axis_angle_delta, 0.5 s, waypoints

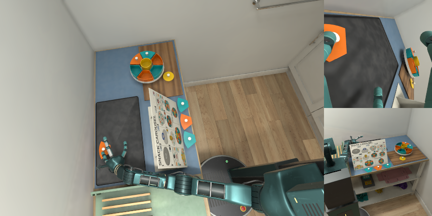R 737 -406 95, 21 -94 -29, -81 -33 48, 147, tips 0 -81 153, 71 41 153, -71 41 153. Base. Camera 425 -155 1117, -2 -37 -93, -97 21 -6

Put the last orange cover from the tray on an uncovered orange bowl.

position: 0.1 -0.4 -1.2; rotation: -0.14 -0.80 0.58 1.1; gripper: 14.8; thumb: 0.0 -0.1 0.0; index: 0.2 0.1 0.0; middle: -0.2 0.1 0.0
